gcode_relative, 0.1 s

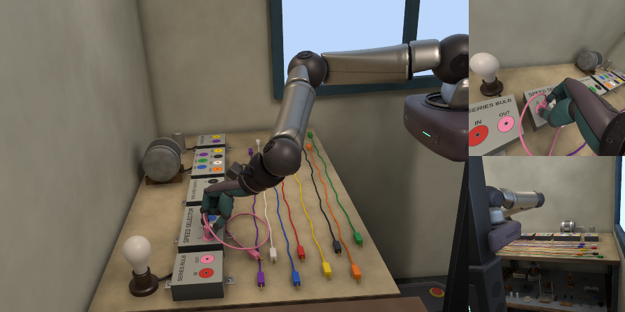R 665 183 63, 34 18 -92, 69 -71 12, 1, tips 19 36 124, 16 59 125, 6 45 62, -10 43 56, -22 42 51. Base. Camera 600 985 580, 0 -92 -40, -100 3 -8

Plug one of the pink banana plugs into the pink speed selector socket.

G91 G1 X0.0 Y0.0 Z0.0 A0.0 B0.0 C0.0 S3.5
M100 (thumb) -0.5 -2.6 0.2
M100 (index) -0.5 2.7 0.1
